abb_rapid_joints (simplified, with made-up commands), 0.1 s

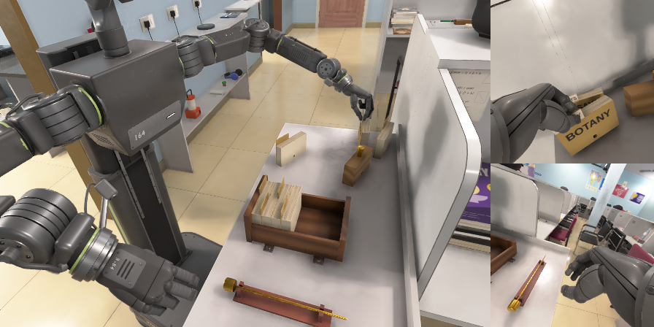R joints 104 87 -99 114 91 -45 34, 502 -327 211, 10 41 -91, 99 0 11, 16, tips 13 25 104, 20 54 105, 5 54 105, -8 34 56, -18 33 50. L joints 100 80 -120 85 109 -18 8, 569 473 98, 28 -31 -91, -95 -20 -22, 0, tips 14 -36 103, 19 -45 105, 5 -43 104, -8 -34 52, -17 -33 47. Torso joints 708. Base. Camera 736 -470 598, -46 66 -59, 85 52 -8
T_ROB_R: MoveAbsJ [104.0,87.2,-99.1,114.0,91.3,-45.5,34.3], v10, fine, tool0;
T_ROB_R: g_MoveTo 16.0;
T_ROB_R: Set_thumb [12.9,24.9,104.1];
T_ROB_R: Set_index [20.1,53.6,105.0];
T_ROB_R: Set_middle [5.0,53.5,105.2];
T_ROB_R: Set_ring [-7.9,34.1,55.7];
T_ROB_R: Set_little [-17.7,33.0,50.1];
T_ROB_L: MoveAbsJ [100.5,80.5,-119.7,85.2,108.8,-17.7,8.0], v10, fine, tool0;
T_ROB_L: g_MoveTo 0.0;
T_ROB_L: Set_thumb [13.6,-35.8,103.3];
T_ROB_L: Set_index [19.1,-44.8,105.2];
T_ROB_L: Set_middle [4.8,-43.1,103.6];
T_ROB_L: Set_ring [-8.0,-34.1,52.0];
T_ROB_L: Set_little [-17.5,-33.4,47.0];
Set_torso [708.0];
Set_base [0.0,0.0,0.0];

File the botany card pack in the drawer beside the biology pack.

T_ROB_R: MoveAbsJ [104.0,87.3,-99.1,114.0,91.3,-45.5,34.3], v10, fine, tool0;
T_ROB_R: g_MoveTo 16.2;
T_ROB_R: Set_thumb [12.8,24.9,104.1];
T_ROB_R: Set_index [20.2,53.5,105.0];
T_ROB_R: Set_middle [5.1,53.5,105.3];
T_ROB_R: Set_little [-17.2,33.1,49.6];
T_ROB_L: MoveAbsJ [106.3,82.6,-117.2,87.6,102.3,-25.6,14.1], v300, fine, tool0;
T_ROB_L: Set_thumb [15.6,-60.8,89.3];
T_ROB_L: Set_index [16.1,-27.8,97.2];
T_ROB_L: Set_middle [4.4,-32.0,97.4];
T_ROB_L: Set_ring [-8.0,-34.1,50.0];
T_ROB_L: Set_little [-17.5,-33.4,45.0];
Set_base [0.0,0.1,0.0];
